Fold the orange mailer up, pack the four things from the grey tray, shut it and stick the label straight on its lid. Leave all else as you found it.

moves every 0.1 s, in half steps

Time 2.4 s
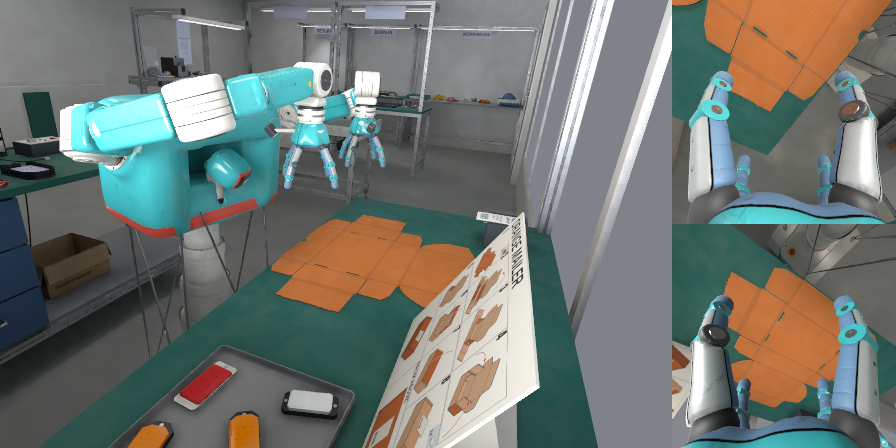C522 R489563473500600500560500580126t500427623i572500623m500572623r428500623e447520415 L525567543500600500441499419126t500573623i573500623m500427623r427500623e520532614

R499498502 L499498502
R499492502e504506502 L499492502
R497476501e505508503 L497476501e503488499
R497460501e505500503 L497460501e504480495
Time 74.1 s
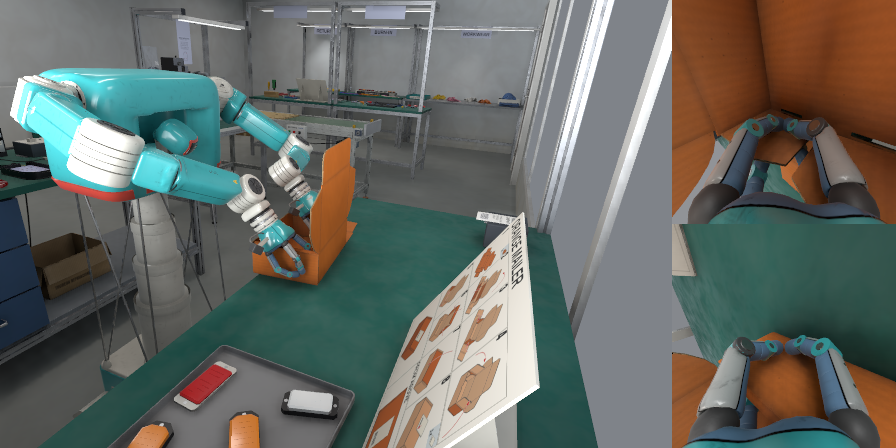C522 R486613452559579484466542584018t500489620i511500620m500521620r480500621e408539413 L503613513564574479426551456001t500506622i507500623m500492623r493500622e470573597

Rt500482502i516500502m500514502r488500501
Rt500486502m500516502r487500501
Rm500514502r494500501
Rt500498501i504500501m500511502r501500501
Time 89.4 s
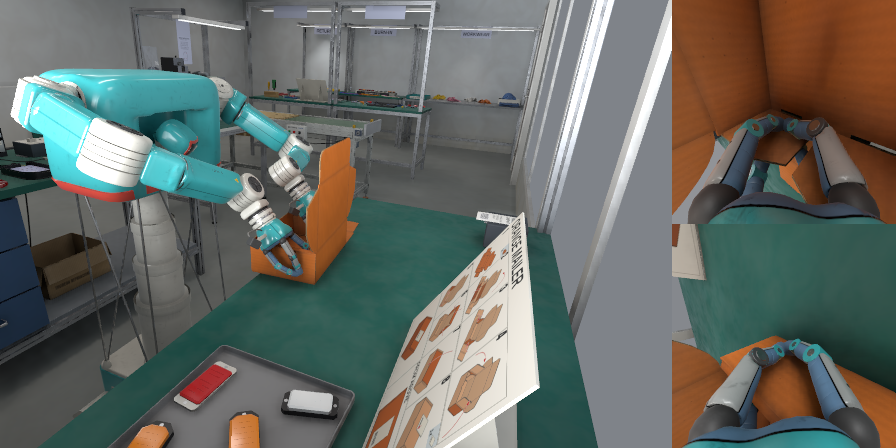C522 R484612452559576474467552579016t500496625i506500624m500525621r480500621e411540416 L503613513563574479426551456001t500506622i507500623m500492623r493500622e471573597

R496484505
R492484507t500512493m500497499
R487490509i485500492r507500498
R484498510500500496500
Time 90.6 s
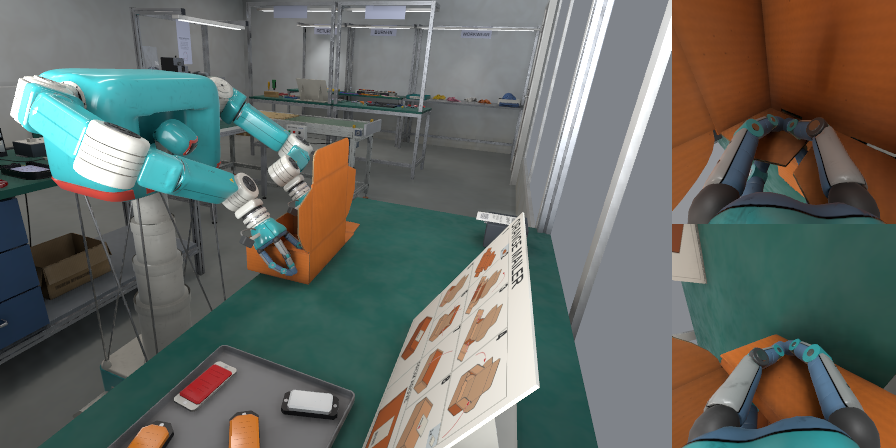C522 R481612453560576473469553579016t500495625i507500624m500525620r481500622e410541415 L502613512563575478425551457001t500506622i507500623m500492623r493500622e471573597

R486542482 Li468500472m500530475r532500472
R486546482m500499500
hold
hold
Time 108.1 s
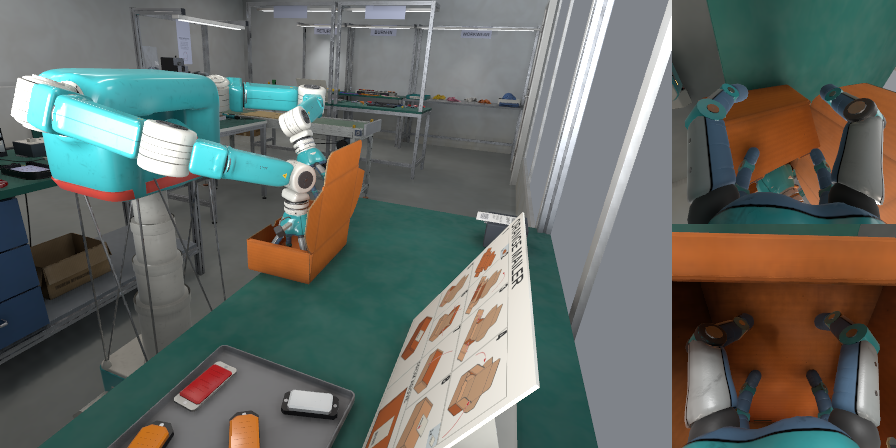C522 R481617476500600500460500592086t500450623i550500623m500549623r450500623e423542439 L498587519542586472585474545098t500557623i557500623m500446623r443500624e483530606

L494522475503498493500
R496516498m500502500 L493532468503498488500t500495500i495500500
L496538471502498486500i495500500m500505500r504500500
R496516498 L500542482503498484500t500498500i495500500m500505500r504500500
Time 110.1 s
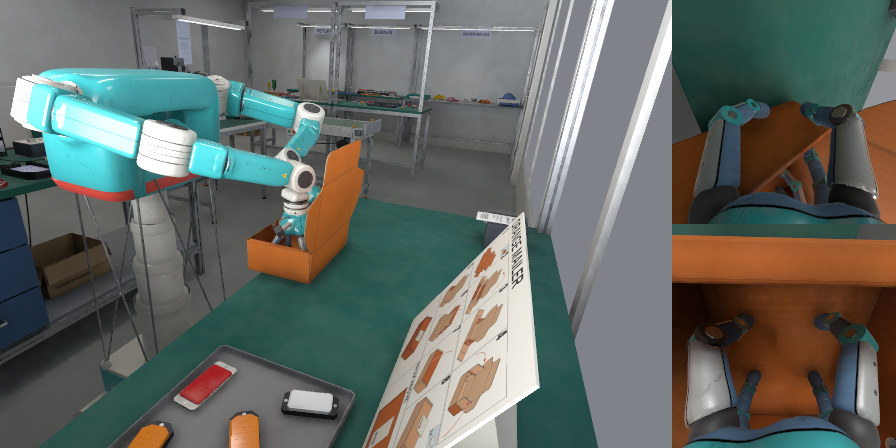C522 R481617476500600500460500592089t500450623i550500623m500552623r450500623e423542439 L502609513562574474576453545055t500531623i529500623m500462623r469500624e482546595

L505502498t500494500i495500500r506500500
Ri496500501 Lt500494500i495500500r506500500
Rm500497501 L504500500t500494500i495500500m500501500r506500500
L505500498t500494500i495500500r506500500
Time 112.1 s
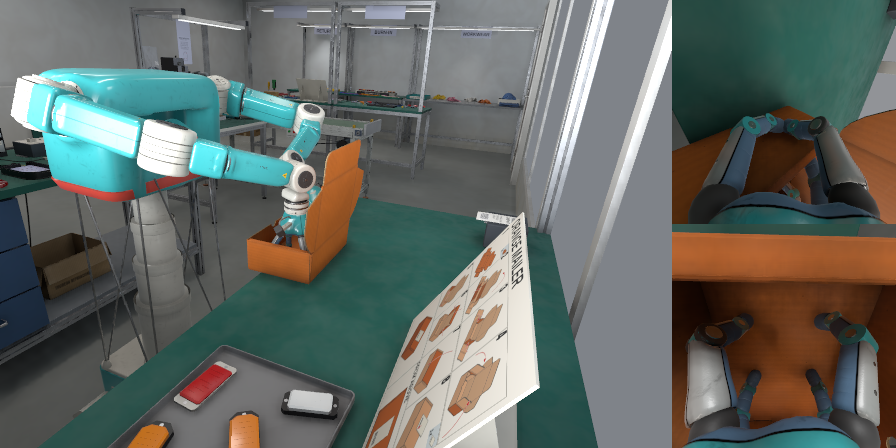C522 R481617476500600500460500592084t500450623i550500623m500548623r450500623e423542439 L505610513562574475575452545011t500506620i507500620m500481618r482500620e482546595

Rm500501500 Li475502480m499508497r527502482
Rt500502500i495500500m500498500r503500500 Lt500485489i477502482m499506498r525503485
R496516498t500505500m500495500r505500500 L495504497t500487492i480503486m499502500r522503488
R496512498 L496506498t500489493i482504488m499500501r520504490
R496506498t500504500 L497510501i484504489m499498501r518504490
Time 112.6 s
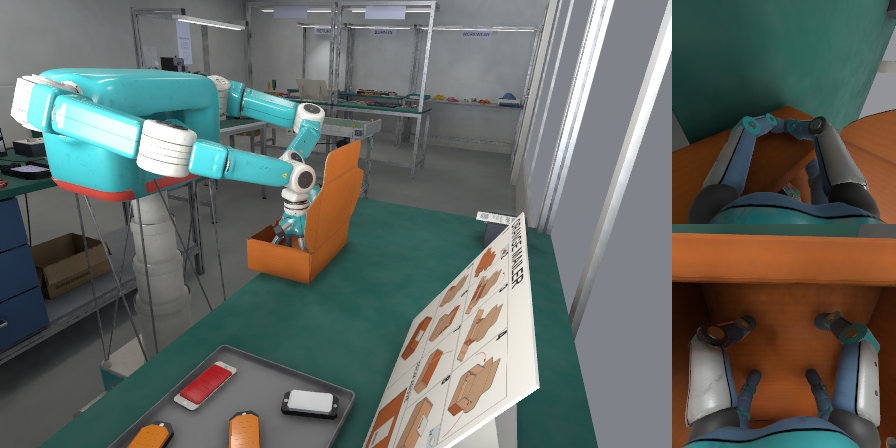C522 R481617476500600500460500592081t500453623i550500623m500547623r450500623e423542438 L505610513562574475575452545012t500506621i507500620m500481619r482500621e482546595

R496496498t500504500r505500500 L497514501t500490494i485505490m499497501r517505491
R498484499t500505500i495500500m500495500r505500500 L496520503t500491495i486505491m499497501r516505492
R502468501498502499500t500505500i495500500m500495500r505500500 L497524505i487505492m499497501r516506492
R502454501t500505500i495500500m500495500r505500500 L497528505t500491494m499500500r516507492
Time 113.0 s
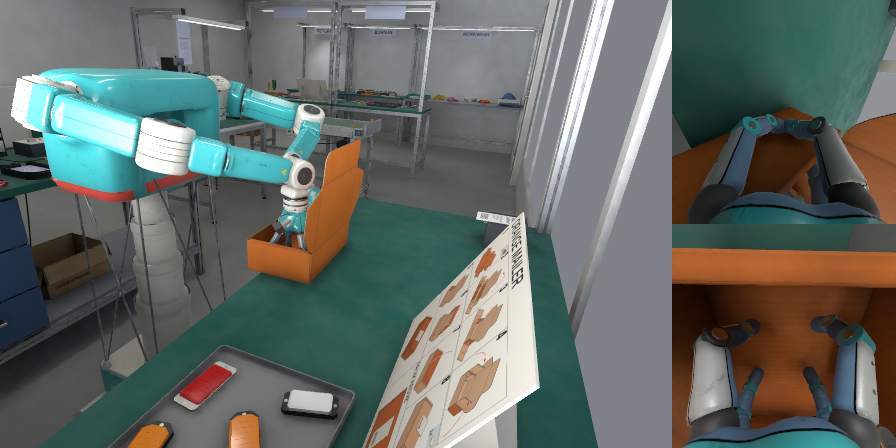C522 R481614475500600500461500592070t500459623i545500623m500542623r456500623e423540438 L505611514562574474576452545015t500506621i506500619m500477620r480500621e482547596

R502448501t500505500i495500500m500495500r505500500 L499526506501498503500m500506497r516506492
R505440504501502498500t500505500i495500500m500495500r505500500 L500526509t500492495i488500493r515500494
R510436511502502496500t500505500i495500500m500495500r505500500 L500530509m500505498
R523440522504502491500t500505500i495500500m500495500r505500500 L499530511i489500493
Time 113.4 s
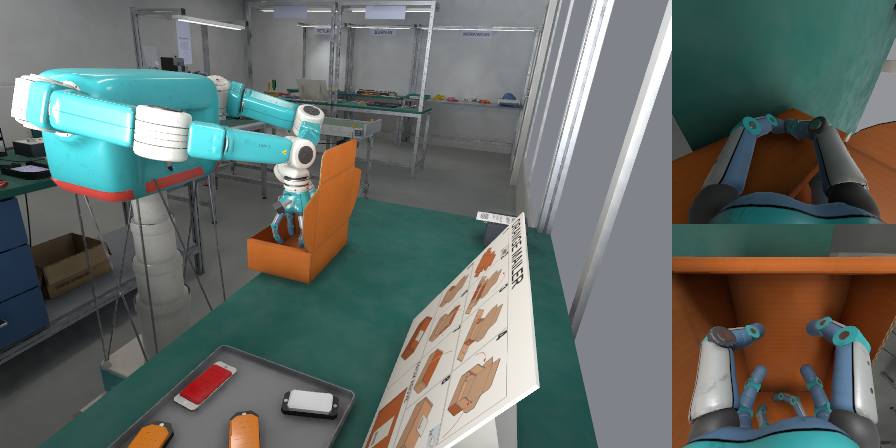C522 R482603476501600500462500592060t500464623i540500623m500537623r461500623e423533436 L505612514561574474576453545014t500506620i506500619m500479619r480500621e481548596

R534450532510500485500t500505500i495500500m500495500r505500500
R541458540511500481500t500506500i495500500m500494500r505500500e508478515 Lm500503499
R543464545511502481500t500506500i495500500m500494500r505500500e507482519
R546472548511502481500t500506500i495500500m500494500r505500500
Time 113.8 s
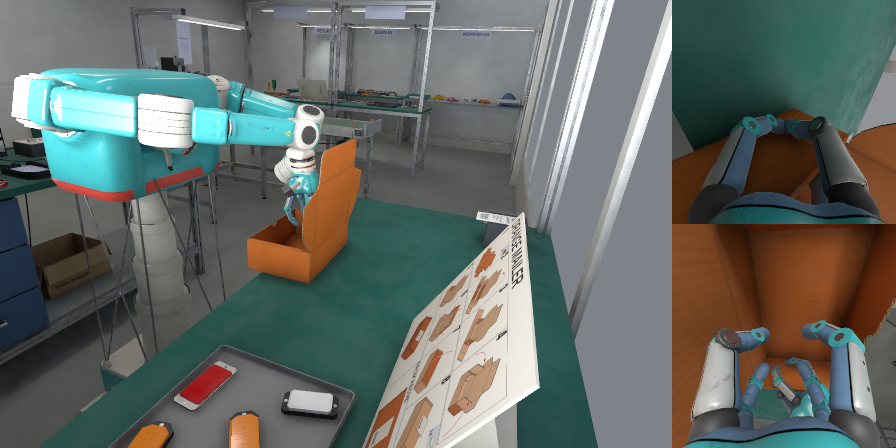C522 R489592484513599507462499593047t500471623i535500623m500531623r466500623e425529439 L505612514561575474577454545013t500506620i506500619m500479619r480500621e481548596

R545484550512502484500t500506500i495500500m500494500r505500500
R546494551513502486500t500505500i495500500m500494500r505500500
R545502550513502486500t500505500i495500500m500494500r505500500
R540506546512502488500t500505500i495500500m500494500r505500500
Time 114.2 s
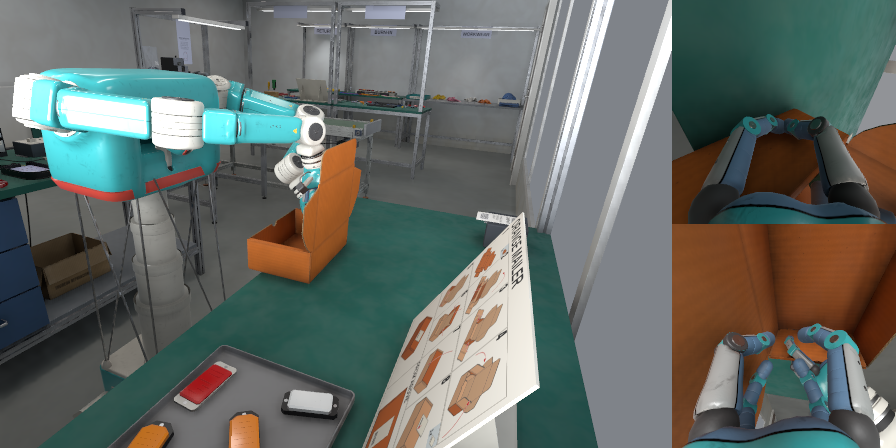C522 R499590495525596516463494593034t500478623i529500623m500525623r472500623e427531447 L505612514561575474577454545013t500506620i506500619m500479619r480500621e481548596

R534506541509500491500t500505500i495500500m500494500r505500500
R528508534506500492500t500505500i495500500m500494500r505500500
R523510526505502494500t500505500i495500500m500494500r505500500
R517512519t500505500i495500500m500494500r505500500
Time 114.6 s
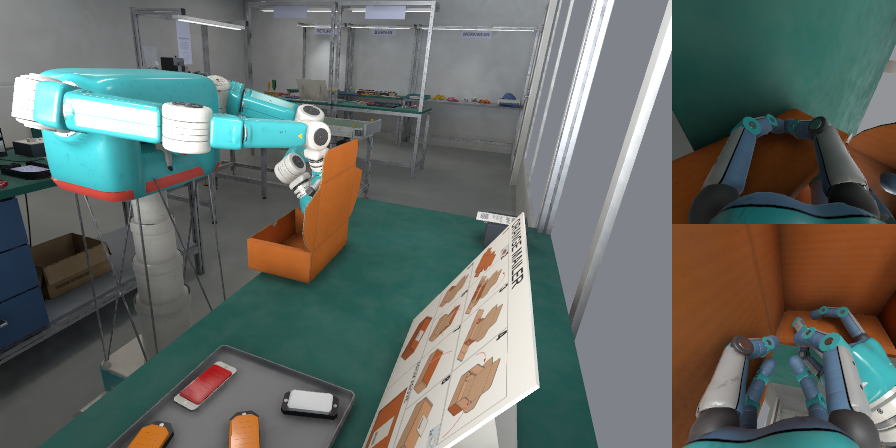C522 R506591503531592522463491593021t500484623i523500623m500518624r478500623e428535455 L505612514561575474577454545013t500506620i506500619m500479619r480500621e481548596

R514512518t500506500i495500500m500494500r505500500
R511510514t500506500i495500500m500494500r505500500
R508510511t500506500i495500500m500493500r505500500
R507508508t500506500i494500500m500493499r505500500
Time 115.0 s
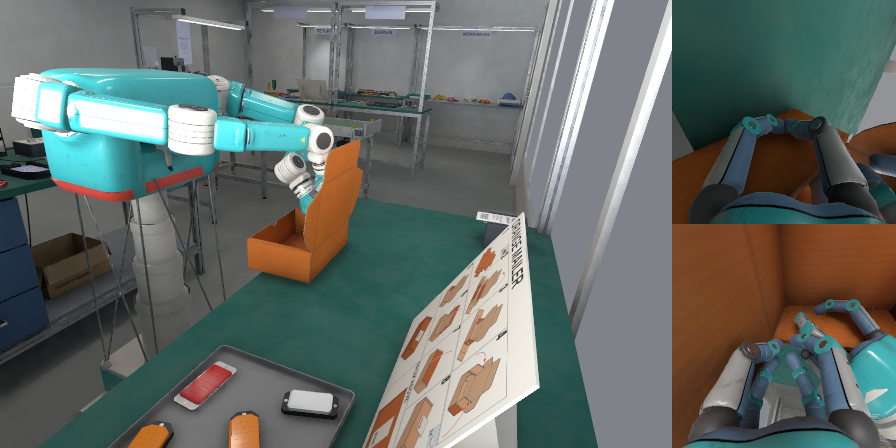C522 R509594507532592522464490593006t500491624i517500623m500511624r485500623e429536461 L505612514560575474577454545013t500506620i506500619m500479619r480500621e481548596

R508506506t500506500i494500500m500493499r505500500
R506504505i494500500m500494499r505500500
Ri494500500r505500500
Rt500502499i494500500r506500500
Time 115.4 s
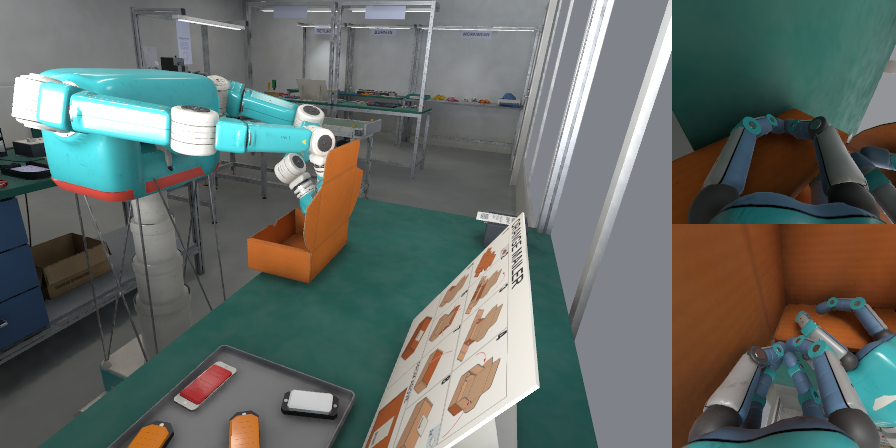C522 R510595508532592522464490593000t500495625i511500624m500506624r489500624e429537463 L505612514560575474577454545013t500506620i506500619m500479619r480500621e481548596

Ri493500499r507500499
Ri492500499r508500499
Rt500506497i492500496m500491496r508500496
Rt500505497i493500496m500492496r507500496
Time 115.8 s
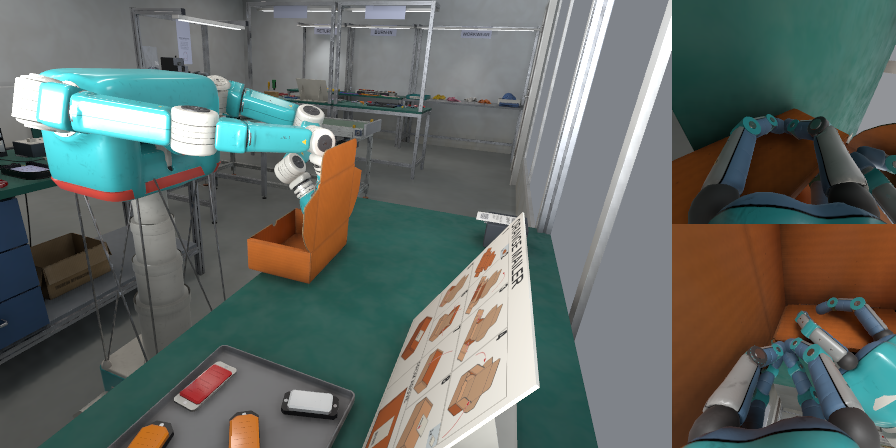C522 R510595508532592522464490593000t500495624i509500625m500506625r491500625e429537463 L505612514561575474577454545013t500506620i506500619m500479619r480500621e481548596

Ri494500496m500493497r506500496
Rt500505497i493500496m500493496r507500496
Rt500506497i492500496m500492496r508500496
hold
Ri492500496
R498494495t500503498i494500497m500494497r506500497 L501522507503498499500t500488492i483500488m500510496r521500489
R486482482498498504500t500489501i508500500m500509500r492500500 L501508503503500504500t500483487i477500481m500517491r527500483
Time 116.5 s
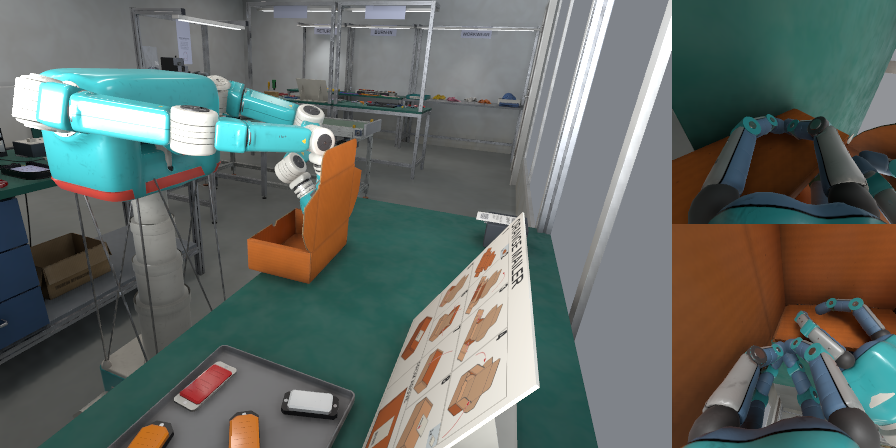C522 R509595507532592522464490593000t500495624i509500624m500506625r491500625e429537462 L505612514560576474577454545013t500506620i506500619m500480619r480500621e482548596

R469468463494498508500t500473501i527500500m500529500r473500500 L500498500502500505500r528500483
R453456446491498509500t500464500i532500499m500532500r468500499e491460418 L500498500
R436452429490498511500t500474499i528500499m500531499r472500499e483456405 L500496500i476500481e502494496
R424460417491498514500t500484497e471464398 L499490502499500497500
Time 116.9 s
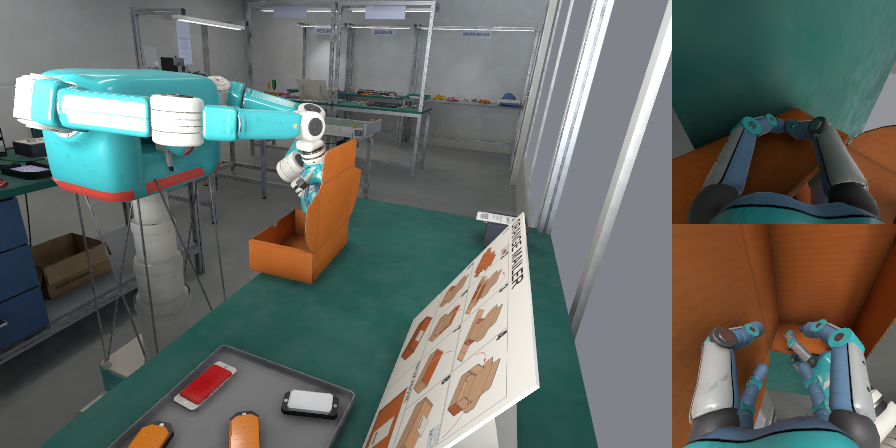C522 R498585494525596516463494593063t500461624i539500624m500537624r461500624e427529445 L506612514558577475578456544012t500505620i506500619m500480619r481500621e482546595

R420470413492498512500r492500499e463472398 L496480503498500495500
R417476409492500512500t500496499e455474403 L492472503i476500480
R415476408492500512500 L486468498497500496500
R417478409492500512500 L472468489
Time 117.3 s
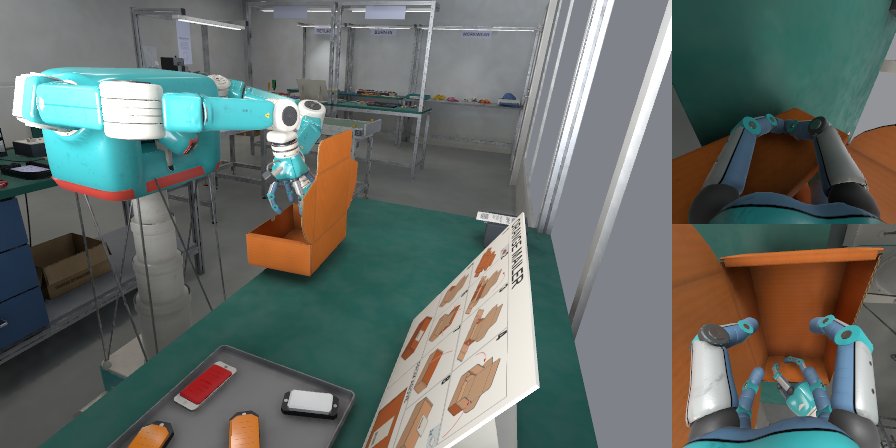C522 R479580473517598511463496593075t500456623i544500624m500544623r456500623e417523423 L503607514561575474577454544012t500505620i506500619m500480619r481500621e482543596

R417478409494500513500 L462472482499500502500
R418476407494498513500 L459474478500502504500
R417476409492498512500e431474436 L461478479
R417478409492500512500e429472444 L468482483501502503500
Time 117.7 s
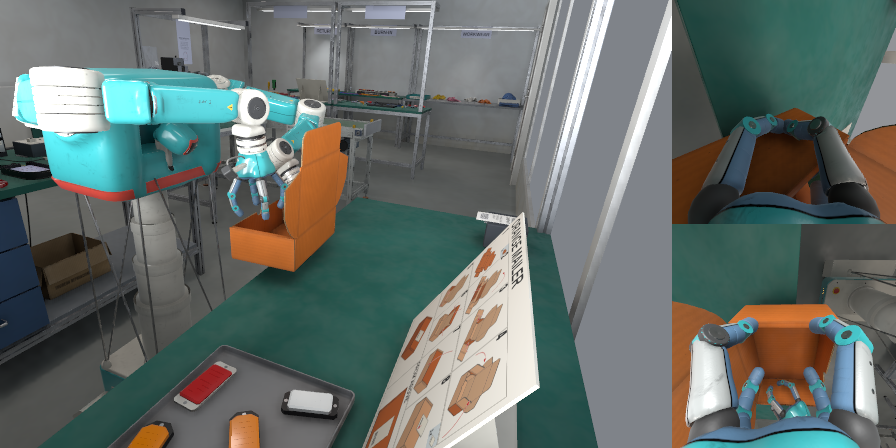C522 R464576455509599506463498593075t500456623i544500624m500544623r456500623e402518407 L496603509559577474578455544012t500505620i506500619m500480619r481500621e483542591

R417478409492500512500 L478488490
R419476410492500512500 L489492495499500502500
R432480425493500510500
R463488462
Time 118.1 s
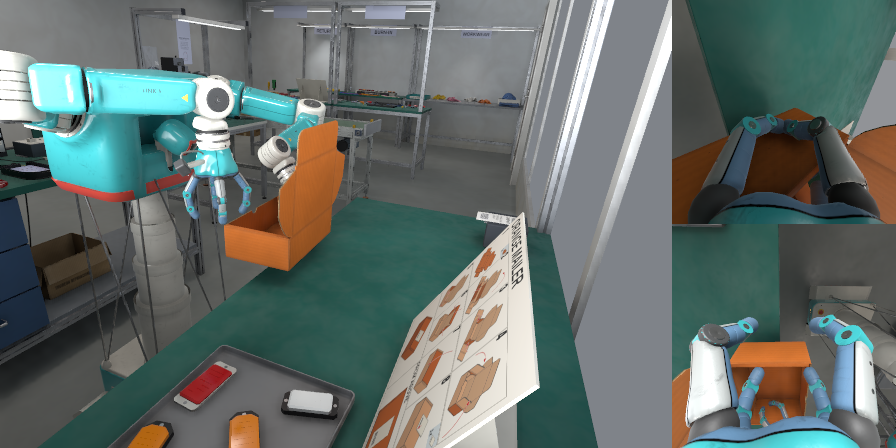C522 R445572435501600501463500593075t500456623i544500624m500544623r456500623e385514396 L493601508558577474578456543012t500505620i506500619m500480619r481500621e483542589

R489496490498500504500
hold
hold
L497496501
hold
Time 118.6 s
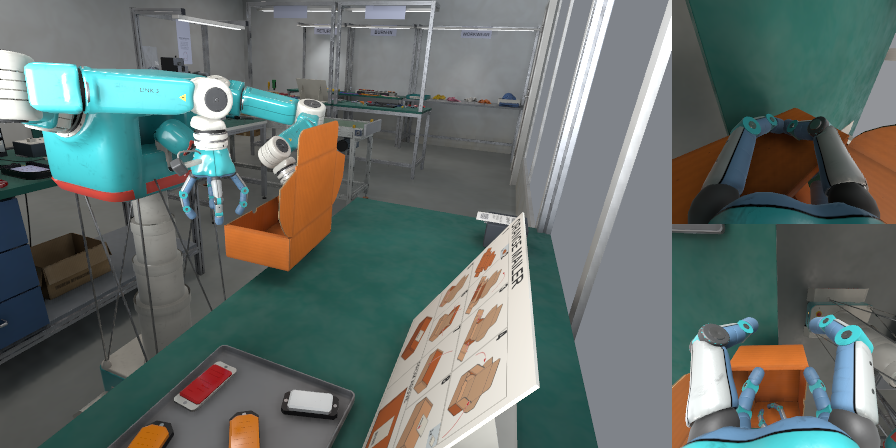C522 R445572435500600500463500593075t500456623i544500624m500544623r456500623e384514396 L493601508558577474579456543012t500505620i506500619m500480619r481500621e483542589

R497496501 L495496502
L495494502
R496496503
hold
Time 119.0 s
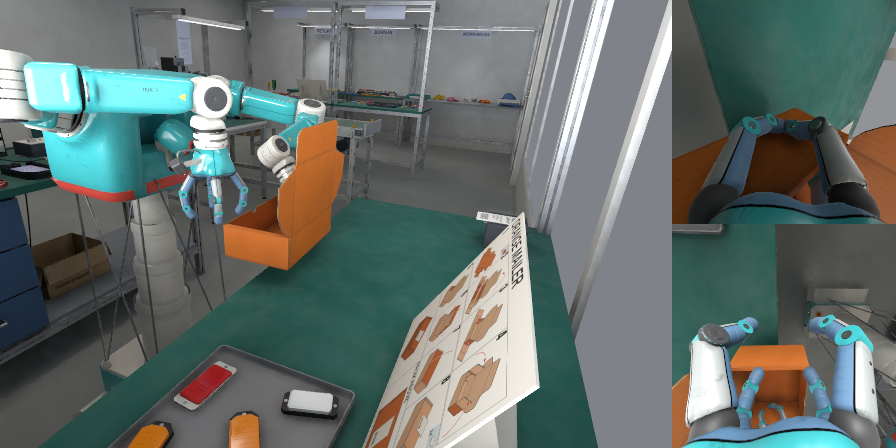C522 R445571435500600500463500593075t500456623i544500624m500544623r456500623e384514396 L493601508558577474579456543012t500505620i506500619m500480619r481500621e483542590

hold
hold
Lm501517491r526500484 B505500498
B515500492
Li475500479m501517491 B527500484
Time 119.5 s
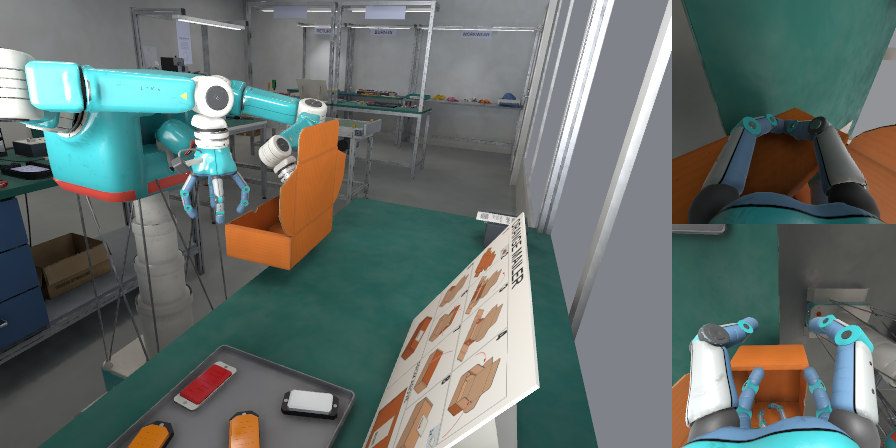C522 R446571434500600500463500593075t500456623i544500624m500544623r456500623e386514395 L494600508558577474578456543012t500505620i506500619m500480619r481500621e486542588

Lm501517491 B539499476
R502500496 L502500496m501517491 B549498470
Lm501517491 B556497468
Lm501517491 B560496471
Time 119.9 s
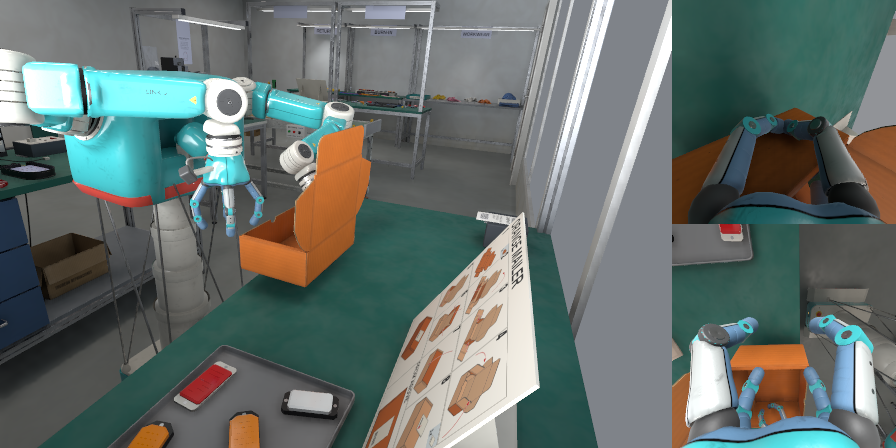C522 R456571418500600500472500596075t500456623i544500624m500544623r456500623e392514385 L511601486555577469582456535012t500505620i506500619m500480619r481500621e509542568

Lm501517491 B561496474
Lm502517491 B559495479
Lm502517491 B553494483
R496496503 L496496503m502517491 B544494491
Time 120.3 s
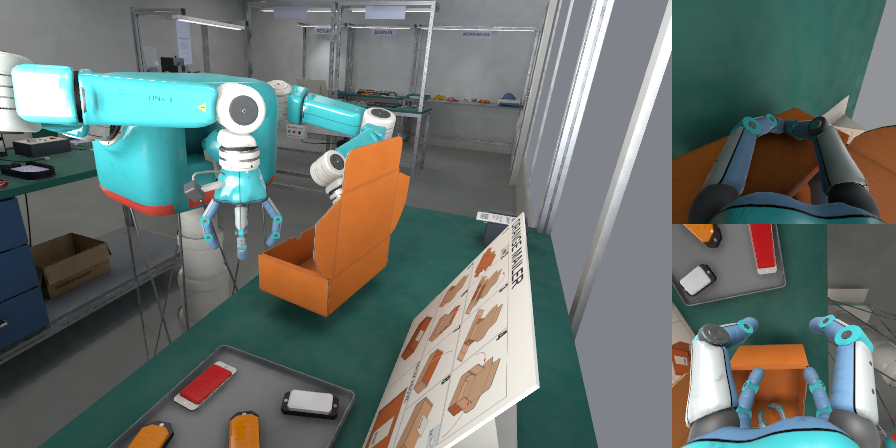C522 R466572398500600500484500599075t500456623i544500624m500544623r456500623e398514374 L529601459551578462586456525012t500505620i506500620m500480619r481500621e536542541

Lm502517490 B534493504
Lm502517490 B522492513
Lt501484488m502517490 B509492519
Lm502517490
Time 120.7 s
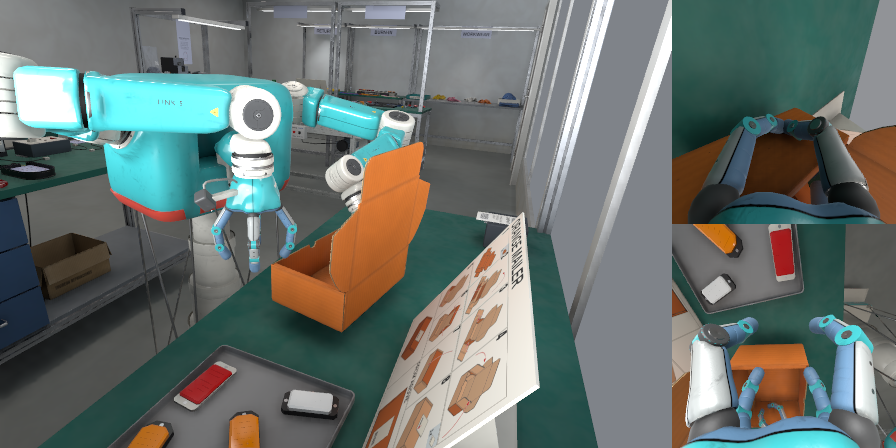C522 R474572392500600501485499599075t500456623i544500624m500544623r456500623e405514368 L537601453551578463586456525012t500505620i506500620m500480619r481500621e544542535

Lm502517490
L498496499t501484488m502517490
Lt501484488m502517490
Lt501484488m502517490
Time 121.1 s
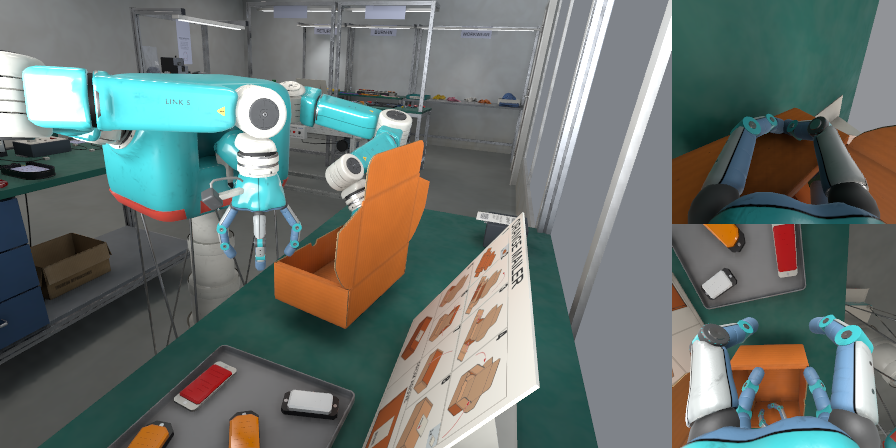C522 R474571393500600500484500599075t500456623i544500624m500544623r456500623e406514368 L537601454551578463586456525012t500505620i506500620m500480619r481500621e544542536

Lt501484488m502517490
Lt501484488m502517490
Lt501484488m502517490
Lt501484488m502517490
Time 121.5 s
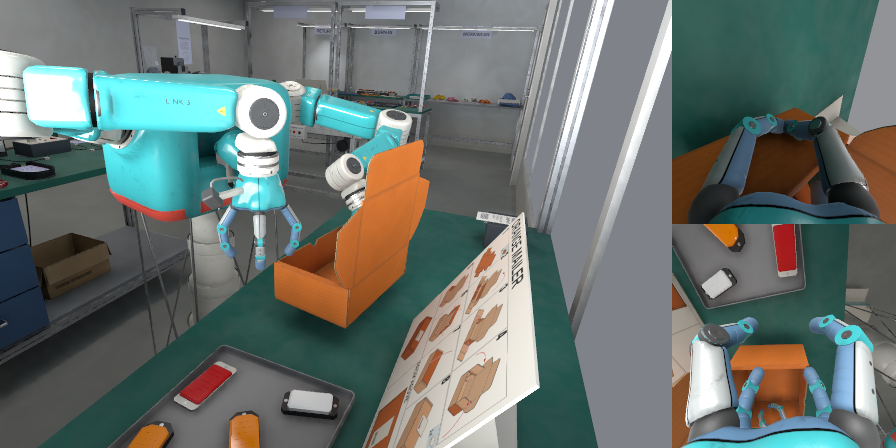C522 R474571393500600500484500599075t500456623i544500624m500544623r456500623e406514368 L537601454551577463586456525012t500505620i506500620m500480619r481500621e544542536

R503500495500496500500 L497502501t501484488m502517490 B500500500
R523516467500484500500 L497520501t501484488m502517490
R543532438500472500500 L497538501t501484488m502517490
R551540427500468500500 L500540500t501484488m502517490
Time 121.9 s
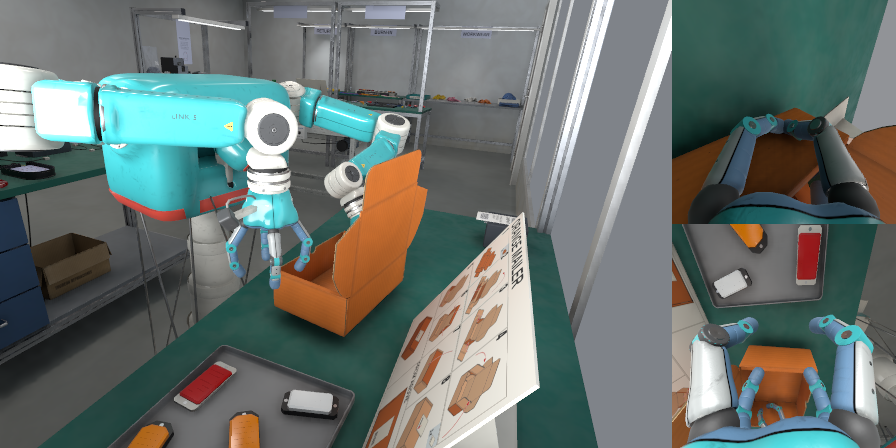C522 R479575386500600501473499596075t500456623i544500624m500544623r456500623e409517368 L536606454551577463586456525012t500505620i506500620m500480619r481500621e543545536

R552540425498468499500 L500532500t501484488m502517490
R551536427498466499500 L497520501t501484488m502517490
R551536427498466499500 L499514502t501484488m502517490
R551538427499466497500 Lt501484488m503517490
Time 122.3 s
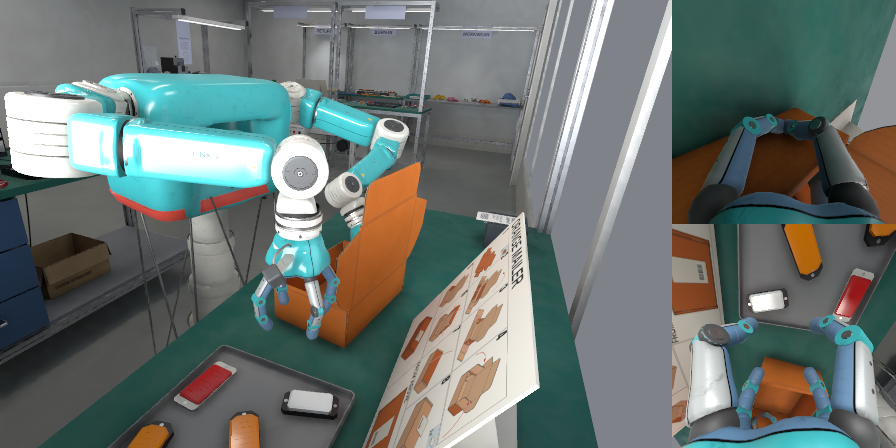C522 R492586367499600500447499585075t500456623i544500624m500544623r456500623e419524371 L537612454551577463586456525012t500505620i506500620m500480619r481500621e542549535

R545534433499468497500e553526523 Lt501484488i475500478m503517490
R525516461498482499500e536512517 Lt501484488m503517490
Re513498506 Lt501484488m503517490
L496496503t501484488m503517490
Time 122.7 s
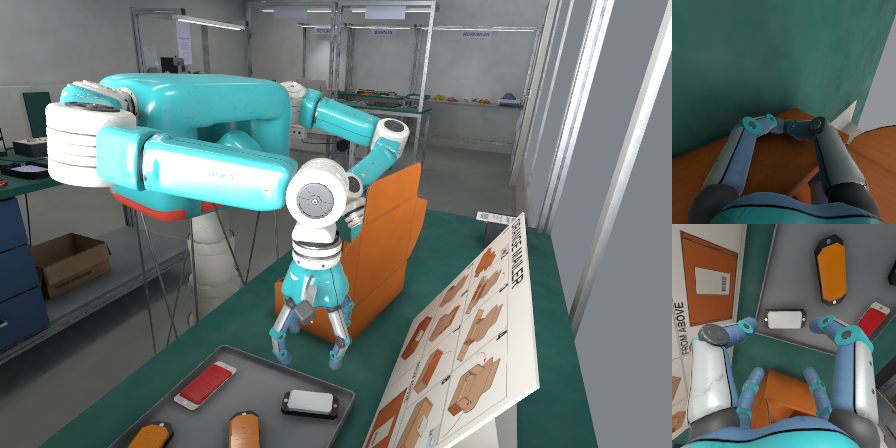C522 R497590360499600500438500578075t500456623i544500624m500544623r456500623e426527374 L537612454551577462586456525012t500505620i506500619m500480619r481500621e542549536

Lt501484488m503517490
R497508501i499500500m500499500r501500500 Lt501484488m503517490
R493544501500498500500t500506500i491500499m500491499r509500499 Lt501484488m503517490
R488578503t500503500i497500500m500497500r503500500 Lt501484488m503517490
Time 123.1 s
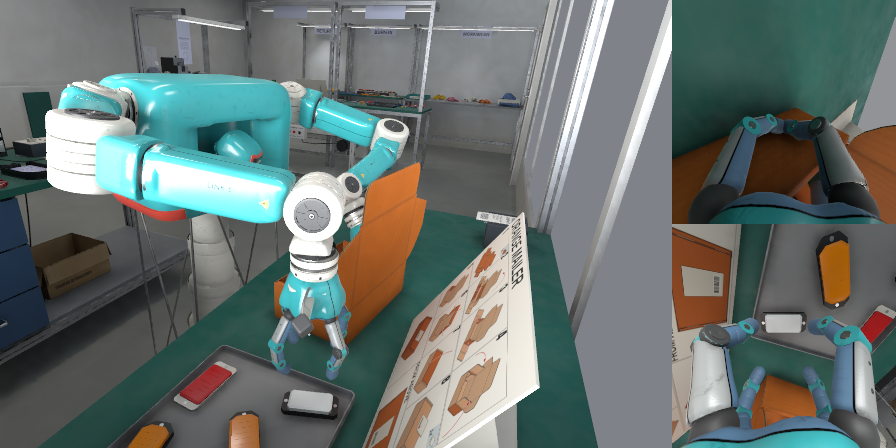C522 R496597360499600500437500578068t500458623i540500623m500540623r460500623e426530374 L536612454551577462586456525012t500505620i506500619m500480619r481500621e542549536

R488582503t500509499i489500498m500489498r511500498 Lt501484488m503517490
R492570503t500499500i502500500m500502500r498500500 Lt501484489m503517490r526500485
R495554502t500499500 Lt501484489m503517490
R497542501 Lt501484489m503517490
